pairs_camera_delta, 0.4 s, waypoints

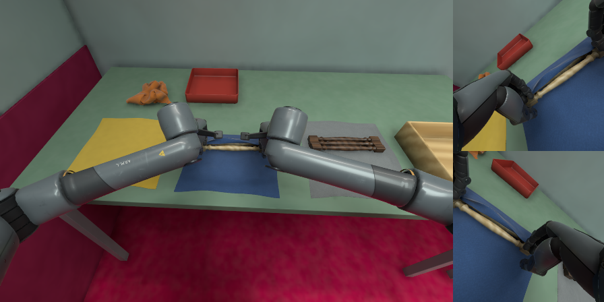R 120 -5 665, 0 66 75, 7 -75 66, 20, tips 17 28 124, 25 65 125, 6 65 124, -14 66 121. L -81 -16 672, 2 66 75, -5 75 -65, 21, tips 17 -28 124, 25 -65 125, 6 -65 125, -14 -65 121. Base. Head 0 49. Camera 537, 0 -66 -75

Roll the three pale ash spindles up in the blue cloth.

R: position x=-1 y=+12 z=-19 rotation rx=-0.2 ry=+0.0 rz=+0.0 grip=-1 thumb thumb_x=+0 thumb_y=+0 thumb_z=+0 index index_x=+1 index_y=+0 index_z=+0 ring ring_x=+0 ring_y=+0 ring_z=+0 | L: position x=-2 y=+13 z=-19 rotation rx=-0.5 ry=-0.4 rz=+0.3 grip=+1 thumb thumb_x=+0 thumb_y=+1 thumb_z=+0 index index_x=+0 index_y=+0 index_z=+0 ring ring_x=+0 ring_y=+0 ring_z=+0 | base forward=+0 left=+0 turn_left=+0.0 | head pan=+0.1 tilt=-0.1
